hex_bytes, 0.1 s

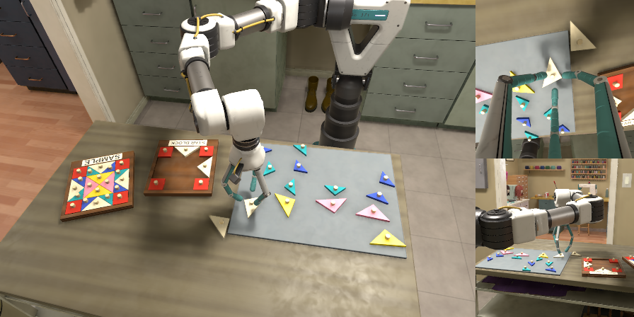R -17 712 518, 0 100 1, -65 -1 76, 37, tips 0 -25 199, 21 12 199, -21 13 199. Base. Camera 758, -5 73 68, 100 7 0

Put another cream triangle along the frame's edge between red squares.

800800800800800800C8E800800800800800800800800800800800800
